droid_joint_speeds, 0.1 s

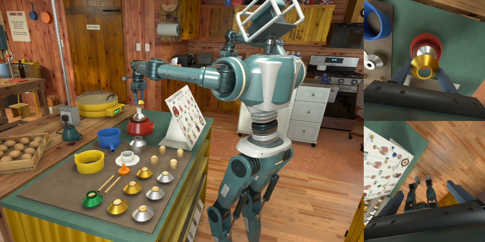R joints 120 37 -93 106 -63 98 -110, 396 -131 375, 0 0 -100, 0 -100 0, 110. L joints 95 43 -101 55 -82 86 51, 587 382 200, -1 0 -100, 64 -77 0, 67. Torso joints 482. Base. Camera -599 882 566, 77 -53 -36, -56 -83 3

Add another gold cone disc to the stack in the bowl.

[0.00, 0.01, 0.00, 0.00, 0.00, 0.00, -0.01, 0.00, -0.01, -0.04, 0.00, -0.06, 0.00, 0.00, -0.02, 0.48, 0.000, 0.000, 0.000, 0.00]
